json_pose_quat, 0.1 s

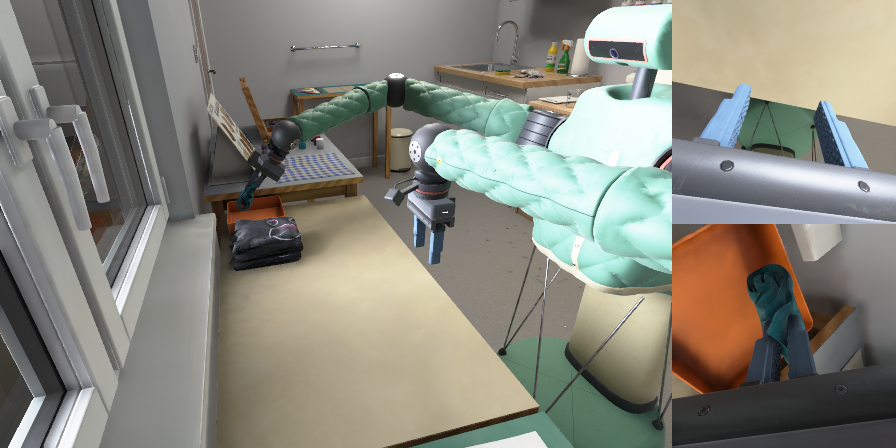R 927 -496 118, 60 -15 -78, 76 -18 62, 8. L 603 94 161, 0 0 -100, 0 -100 0, 60. Base. Camera 936 738 577, -20 -87 -45, -97 24 -4
{"right": {"position": [0.927, -0.496, 0.118], "rotation": [0.259, 0.741, 0.585, 0.203], "gripper": 0.008}, "left": {"position": [0.603, 0.094, 0.161], "rotation": [0.000, 1.000, -0.002, 0.002], "gripper": 0.060}, "base": [0.000, 0.000, 0.000]}

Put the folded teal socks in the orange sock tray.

{"right": {"position": [0.931, -0.497, 0.110], "rotation": [0.258, 0.737, 0.590, 0.205], "gripper": 0.004}, "left": {"position": [0.603, 0.094, 0.162]}}
